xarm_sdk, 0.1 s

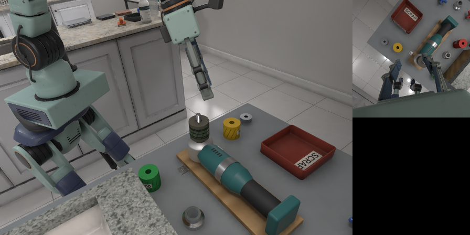R 553 40 204, 31 0 -95, 39 -91 13, 70. Base. Camera 742 -441 476, -42 71 -57, 89 44 -11
arm.set_servo_cartesian([553.1, 39.8, 203.7, 172.3, -16.2, 25.0])
arm.set_gripper_position(434)
base.move(0.0, 0.0, 0.0)

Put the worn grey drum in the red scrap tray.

arm.set_servo_cartesian([536.3, 0.3, 182.4, 177.4, -21.8, 5.8])
base.move(-0.1, -0.1, 0.0)
